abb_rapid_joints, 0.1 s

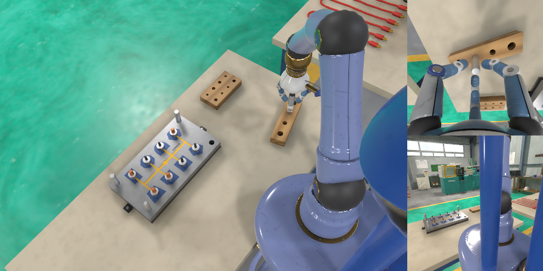R joints 45 27 1 117 0 37 -100, 348 -285 942, 0 0 -100, 57 82 0, 31, tips 0 -24 147, 20 11 147, -20 12 147. Torso joints 586. Base. Camera -5 428 1965, 41 -36 -84, -76 -64 -10
MoveAbsJ [45.3,26.6,0.7,116.7,-0.4,36.9,-99.6], vmax, fine, tool0;
g_MoveTo 30.6;
Set_thumb [0.0,-23.6,146.9];
Set_index [19.6,11.2,147.0];
Set_middle [-20.5,11.9,146.7];
Set_torso [586.0];
Set_base [0.0,0.0,0.0];

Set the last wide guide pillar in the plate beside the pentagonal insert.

MoveAbsJ [45.3,28.0,0.7,117.1,-0.5,35.0,-99.5], vmax, fine, tool0;
g_MoveTo 20.6;
Set_thumb [0.0,-18.9,147.0];
Set_index [14.5,8.1,147.0];
Set_middle [-16.9,9.7,146.7];
